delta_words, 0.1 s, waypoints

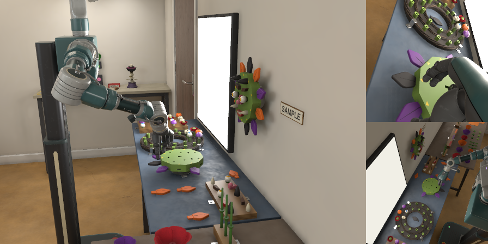R -99 512 1300, 0 100 -1, 14 1 99, 62, tips 15 8 124, 24 85 125, 6 85 126, -10 40 66, -22 40 59. Base. Camera 626, 0 28 96, 100 1 0

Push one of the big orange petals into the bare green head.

R right 7 down 38 near 84 ccw 13t500500500i500500500m500500500r500500500l500499501 B500500500
